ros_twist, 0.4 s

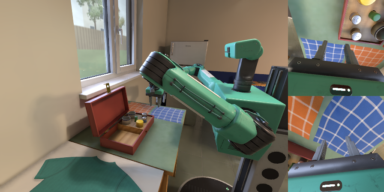R 517 -312 109, 1 11 -99, -76 -65 -8, 51. L 507 -82 163, -1 -17 -99, 100 -5 0, 46. Base. Camera 290 775 516, 31 -90 -31, -94 -33 2

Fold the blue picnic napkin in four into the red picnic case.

right_twist: {linear: {x: -0.122, y: -0.195, z: -0.034}, angular: {x: 0.15, y: 0.18, z: -1.22}}
right_gripper: {position: 0.046}
left_twist: {linear: {x: -0.099, y: -0.187, z: -0.116}, angular: {x: -0.08, y: 0.02, z: -0.02}}
left_gripper: {position: 0.046}
cmd_vel: {linear: {x: 0.000, y: 0.000}, angular: {z: 0.000}}
